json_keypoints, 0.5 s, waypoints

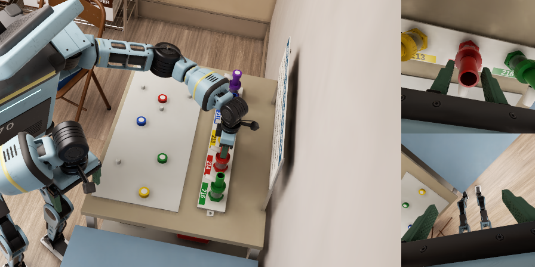R 495 -62 426, 0 0 -100, 0 -100 0, 110. L 528 540 123, 0 0 -100, 54 -84 0, 46. Base. Camera 1117 -453 1534, -38 53 -76, 73 68 11
{"right": {"points": [494.5, -62.1, 546.5, 494.6, 3.0, 426.5, 494.7, -127.0, 426.4]}, "left": {"points": [528.3, 540.2, 243.0, 546.0, 512.3, 123.1, 510.2, 567.7, 123.0]}, "base": [0.0, 0.0, 0.000]}

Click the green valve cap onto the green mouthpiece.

{"right": {"points": [494.9, -62.1, 545.8, 494.9, 3.0, 425.9, 494.9, -127.0, 425.8]}, "left": {"points": [492.4, 512.8, 281.8, 513.8, 478.9, 161.8, 470.4, 546.1, 161.7]}, "base": [-0.2, 0.1, 0.000]}
